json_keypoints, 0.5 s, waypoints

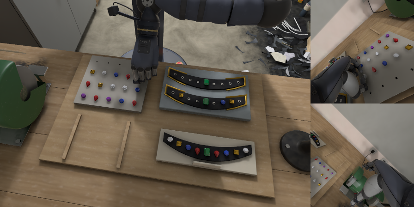R 451 -292 343, 0 0 -100, 100 0 0, 96, tips 15 -12 123, 21 106 124, 4 106 125, -13 107 122, -28 104 102. L 450 -14 33, 4 -1 -100, -99 16 -4, 6, tips 18 -32 106, 18 -62 108, 7 -44 74, -10 -40 66, -21 -39 60. Camera 863 32 585, -50 0 -87, 0 100 0
{"right": {"points": [451.5, -292.4, 463.0, 393.4, -292.3, 343.0, 509.4, -292.4, 343.0], "thumb": [14.9, -12.0, 123.1], "index": [21.1, 105.6, 124.2], "middle": [3.9, 106.3, 125.3], "ring": [-12.6, 106.7, 121.6], "little": [-28.1, 104.4, 102.2]}, "left": {"points": [444.8, -13.2, 153.2, 437.4, -11.9, 32.8, 462.7, -16.0, 33.9], "thumb": [17.5, -32.1, 106.0], "index": [18.3, -61.9, 108.2], "middle": [6.6, -43.6, 73.9], "ring": [-9.6, -40.0, 66.4], "little": [-21.4, -39.3, 60.0]}}

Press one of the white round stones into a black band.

{"right": {"points": [451.4, -292.2, 463.0, 393.4, -292.2, 343.0, 509.4, -292.3, 343.0]}, "left": {"points": [445.0, -13.4, 143.4, 437.6, -12.1, 23.0, 463.0, -16.2, 24.1], "thumb": [17.6, -31.9, 106.1], "ring": [-9.7, -39.7, 65.8], "little": [-21.2, -39.3, 60.0]}}
